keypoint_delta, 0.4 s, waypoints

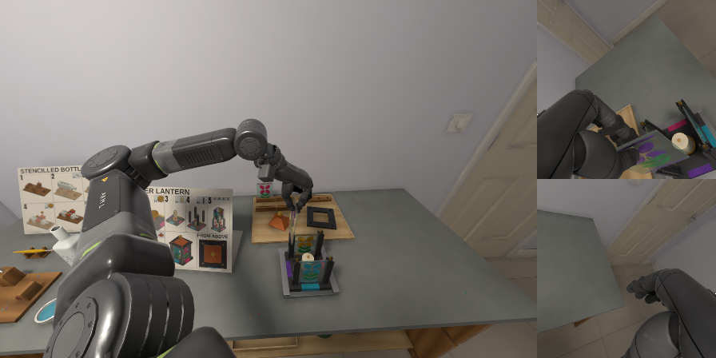R 376 109 114, 0 100 0, 70 0 72, 96, tips 15 -12 123, 21 106 124, 4 106 125, -13 107 122, -28 104 102. L 66 331 368, 0 100 1, -99 0 -14, 0, tips 14 -39 124, 24 -51 126, 6 -54 125, -10 -43 56, -22 -42 51. Base. Head 44 31. Camera 630, -1 54 84, 100 2 0

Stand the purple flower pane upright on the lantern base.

R500500500500500501500500501t500500500 L500517483496500499505500495t503487496i499507497m499504498r500500500l500500500 B500500500
